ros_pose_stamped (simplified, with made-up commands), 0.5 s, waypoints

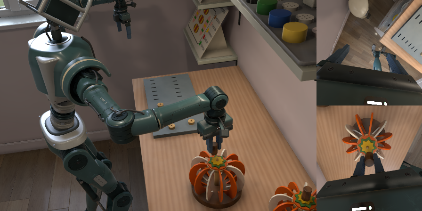R 337 -608 1056, 0 0 -100, -100 8 0, 24. L 453 344 1106, 0 0 -100, 0 -100 0, 110. Base. Camera -226 -1319 1902, 37 72 -59, 86 -50 -7
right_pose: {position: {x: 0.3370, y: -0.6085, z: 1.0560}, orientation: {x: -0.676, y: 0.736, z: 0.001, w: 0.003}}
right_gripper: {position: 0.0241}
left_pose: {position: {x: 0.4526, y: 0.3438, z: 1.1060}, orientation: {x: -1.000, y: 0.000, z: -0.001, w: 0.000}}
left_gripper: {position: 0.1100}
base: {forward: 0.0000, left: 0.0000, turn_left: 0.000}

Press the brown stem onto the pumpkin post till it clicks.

right_pose: {position: {x: 0.3367, y: -0.6296, z: 1.0478}, orientation: {x: -0.685, y: 0.729, z: 0.002, w: 0.003}}
right_gripper: {position: 0.0004}
left_pose: {position: {x: 0.4527, y: 0.3437, z: 1.1060}, orientation: {x: -1.000, y: 0.000, z: -0.001, w: 0.000}}
base: {forward: 0.0000, left: 0.0001, turn_left: 0.000}
